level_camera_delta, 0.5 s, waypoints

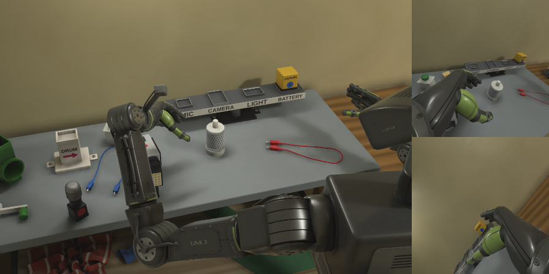R 404 765 1159, -93 -17 33, 35 -11 93, 96, tips 15 -12 123, 21 106 124, 4 106 125, -13 107 122, -28 104 102. L -65 775 1048, 69 70 17, 22 2 -98, 76, tips 15 -1 124, 21 -92 126, 4 -93 125, -12 -93 122, -28 -94 107. Base. Camera 926, 0 61 79, 100 0 0

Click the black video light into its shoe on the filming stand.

R500500499500500500500 L393529391497501500500t501500500i500499500m500500500r500500500l499500500 B500500500
